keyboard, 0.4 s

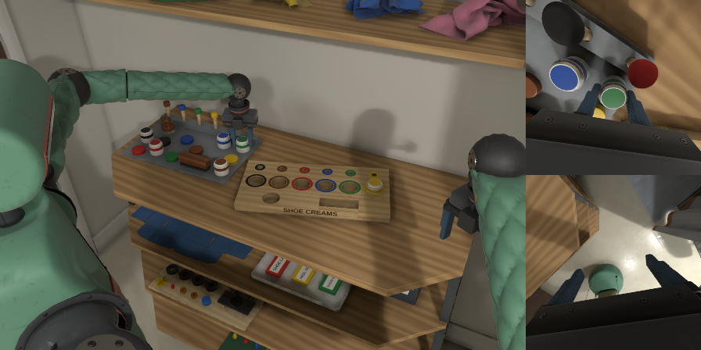R 355 693 646, 0 100 0, 55 0 -84, 110. L -118 933 1411, 0 100 0, 98 0 -18, 46. Camera 1773, -3 61 79, 100 5 0

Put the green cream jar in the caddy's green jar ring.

L> d1 r6 s1 x6
